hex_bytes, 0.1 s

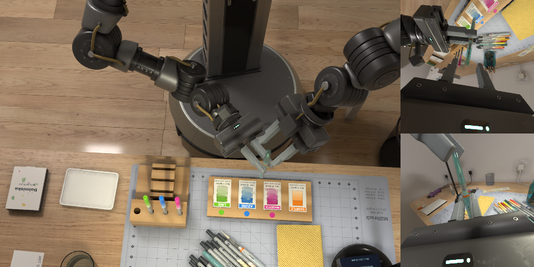R 140 1034 362, 60 0 -80, -80 0 -60, 13. L 142 942 365, -51 82 -26, 45 0 -89, 44. Camera 1221, -1 92 39, 100 1 0

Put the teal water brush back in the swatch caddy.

7B389A7A07A3805804F778008008008008008009A8
